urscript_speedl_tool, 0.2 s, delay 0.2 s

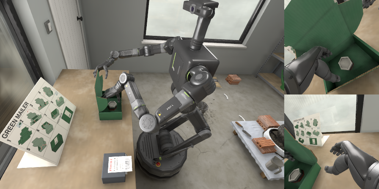R -262 695 970, 9 62 -78, -99 -5 -15, 54, tips 15 12 124, 21 81 125, 4 81 125, -12 82 122, -28 84 109. L -147 720 736, 2 100 0, 100 -2 7, 83, tips 15 2 125, 21 -96 126, 4 -96 125, -12 -97 121, -27 -94 107. Base. Camera 1624, 6 66 75, 100 -9 0

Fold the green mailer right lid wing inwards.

speedl(in_tool([0.028, 0.038, 0.102, -0.02, 0.67, 0.04]), a=5) # right
rq_move(111) # right
set_thumb([0.000, 0.000, 0.000]) # right
set_index([0.000, 0.000, 0.000]) # right
set_middle([0.000, 0.000, 0.000]) # right
set_ring([0.000, 0.000, 0.000]) # right
set_little([0.000, 0.000, 0.000]) # right
speedl(in_tool([0.001, -0.002, 0.164, 0.00, 0.00, 0.00]), a=5) # left
rq_move(33) # left
set_thumb([0.000, 0.000, 0.000]) # left
set_index([0.000, 0.000, 0.000]) # left
set_middle([0.000, 0.000, 0.000]) # left
set_ring([0.000, 0.000, 0.000]) # left
set_little([0.000, 0.000, 0.000]) # left
set_base([0.000, 0.000, 0.00])
